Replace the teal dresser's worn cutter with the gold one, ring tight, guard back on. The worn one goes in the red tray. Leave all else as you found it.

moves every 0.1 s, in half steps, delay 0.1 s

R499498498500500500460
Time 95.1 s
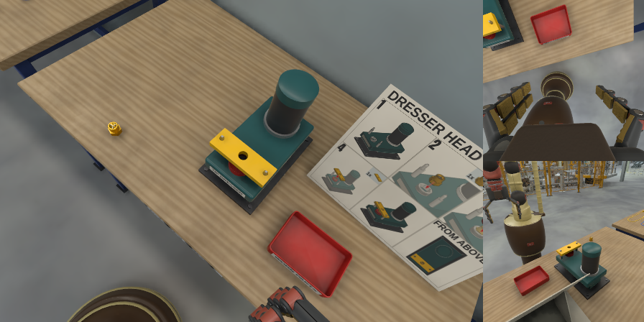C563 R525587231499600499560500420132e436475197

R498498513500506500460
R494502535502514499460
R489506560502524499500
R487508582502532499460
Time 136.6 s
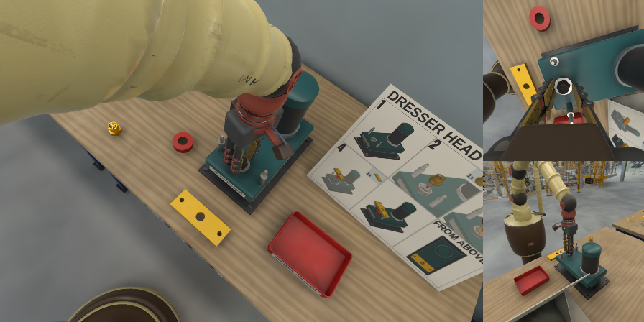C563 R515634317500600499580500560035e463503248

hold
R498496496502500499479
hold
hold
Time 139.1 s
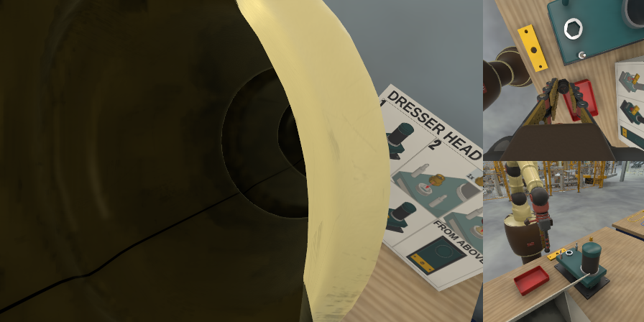C563 R529625284499600500583500556023e463492229

R583540444499504498500
R586542454499504498500
R588546464499504498500
R583546474501504497500
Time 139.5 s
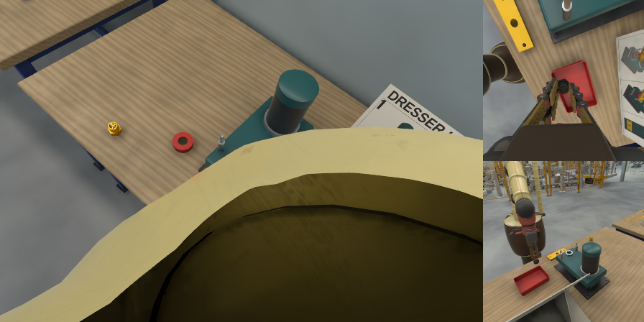C563 R548635273499600500584501554023e478501228

R563542482501504497500
R540532490
R518520495
R504508500
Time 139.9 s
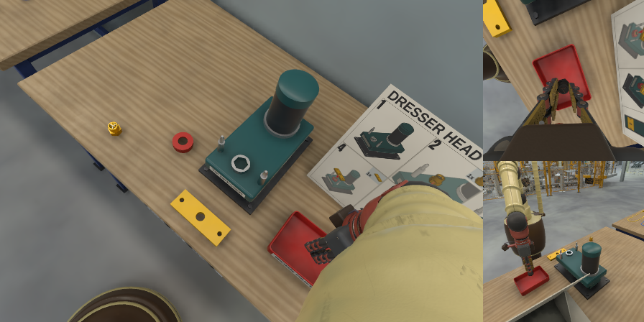C563 R558643270499600500585500552023e485507229

R500502500
hold
hold
hold
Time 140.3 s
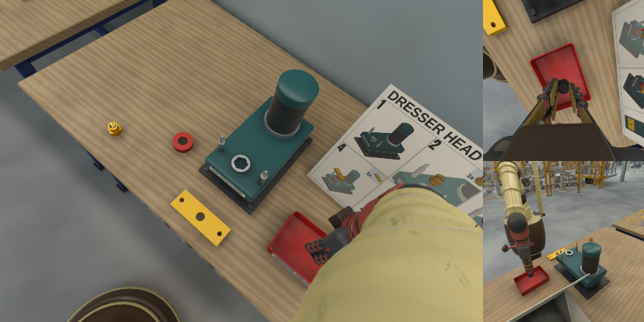C563 R558644270500600500585500552023e486508229

hold
R499516498
R499538498
R497552499
R500544500
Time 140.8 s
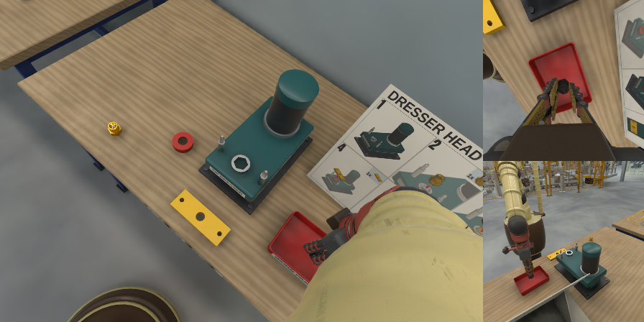C563 R558648270500600500585500552023e488511230

R497528499
R498512496
R498502496
R496500497500500500515
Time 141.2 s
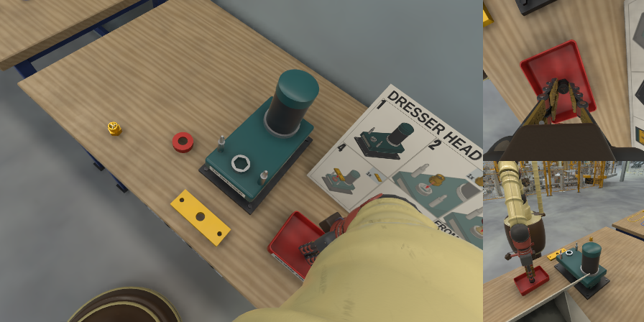C563 R559655270500600500585500552023e491514231

R497498499500500500513
hold
hold
hold
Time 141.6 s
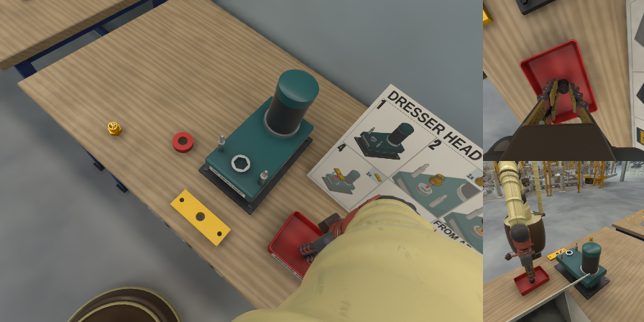C563 R558656270500600500585500552024e491515232

R499498498
hold
hold
hold
R499474498
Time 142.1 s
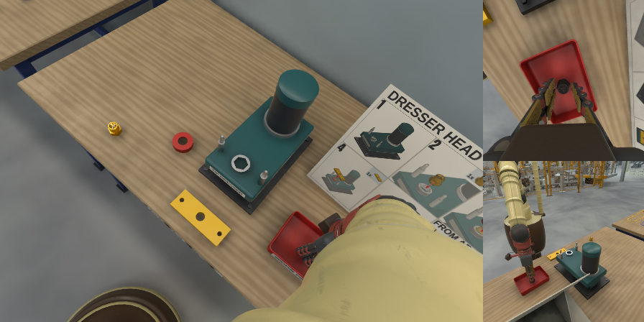C563 R559656270500600500585500552036e491515232

R495452498500500500516
R482434500
R462434505
R434442513
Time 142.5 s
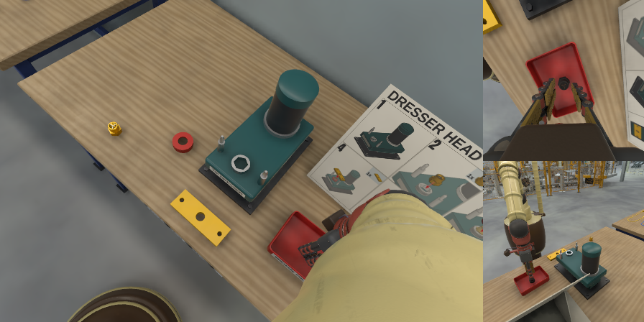C563 R557649270500600500585500552036e487510230

R407458520
R392472526
R391478529
R392482531
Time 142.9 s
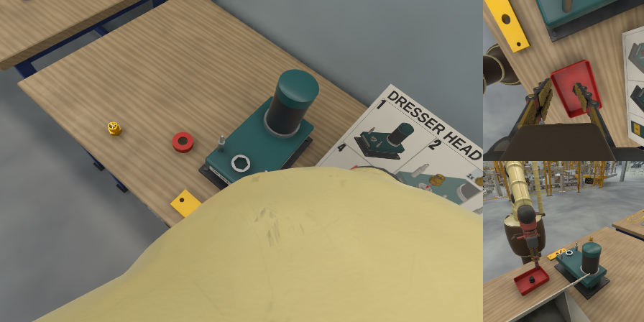C563 R540639274501600500585499552052e474500229

R391486533
R391490538
R393492541
R394494543
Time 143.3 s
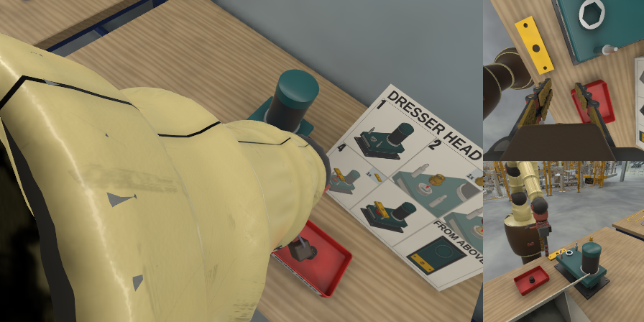C563 R518637282501600500585499552052e461494230

R397496546
R398496550
R399498554502500504500
R401498557
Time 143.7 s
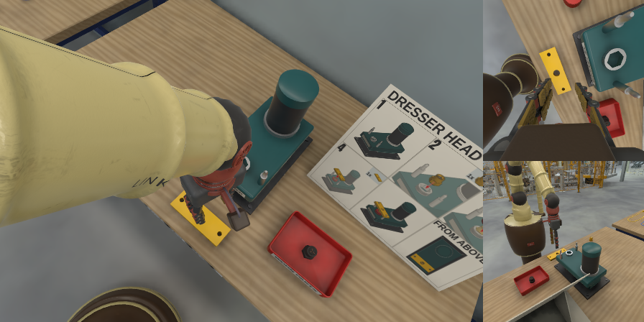C563 R496636292501600499585499552052e451491233

R403500561
R405502564
R406504566
R410504569
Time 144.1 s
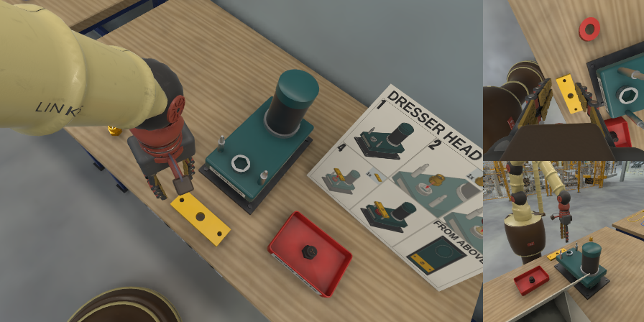C563 R476637304501600500585500552052e443492239

R412504572
R414506576
R417508578
R420512579
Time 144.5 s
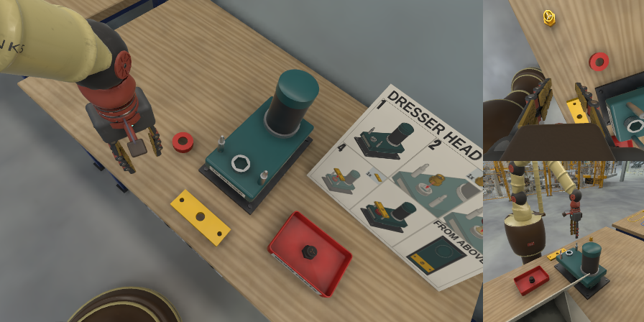C563 R458638319501600499585500552052e436495247

R422514583
R424516584
R432518580
R445522563
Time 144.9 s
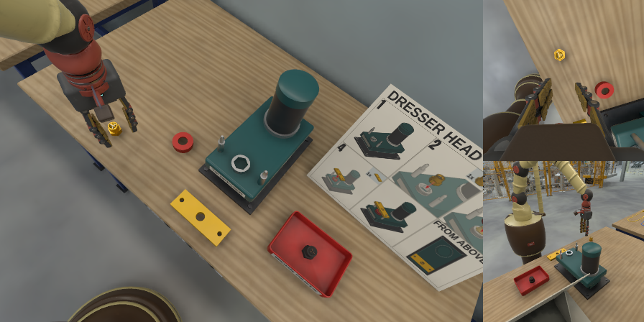C563 R442642337501600499585500552052e429502259

R461522546
R480516526
R492508511
R496502502
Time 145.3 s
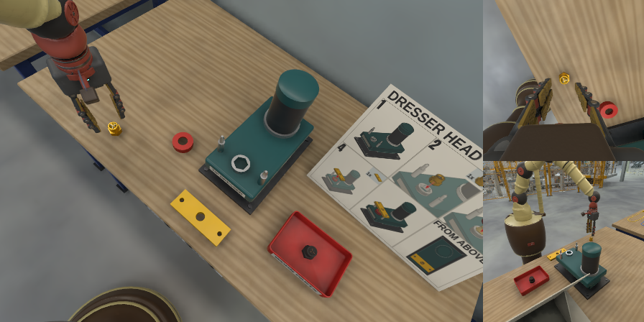C563 R433646347501600499585500552052e426508267

R497500499
hold
hold
hold
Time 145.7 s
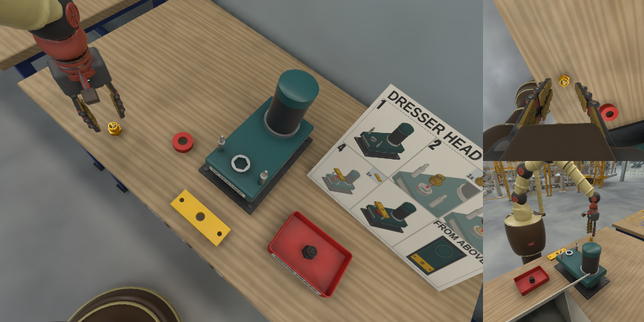C563 R433647348500600500585500552052e426509268

hold
R501508497500500500486
R502522499
R500534500
R500534500
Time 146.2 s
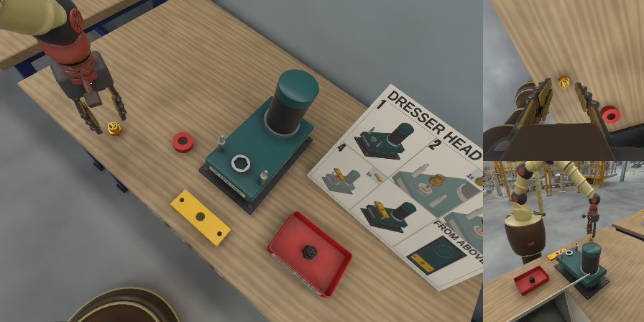C563 R433652348500600500585500552052e426512270

R499528498
R501516497
R500506496
hold
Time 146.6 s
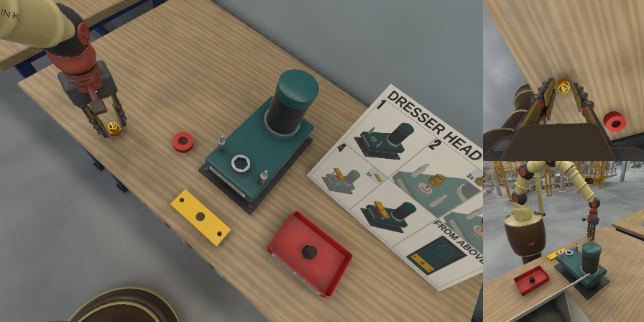C563 R433657348500600500585500552038e426514272

hold
R499496498500500500475
hold
hold
hold
